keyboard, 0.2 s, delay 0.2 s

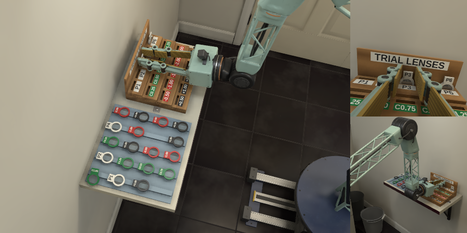R -35 1074 831, -96 14 25, 25 0 97, 34. Base. Camera 1146, 5 87 49, 100 -6 0

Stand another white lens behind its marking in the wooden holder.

> d12 r10 s5 k1 l3 x1
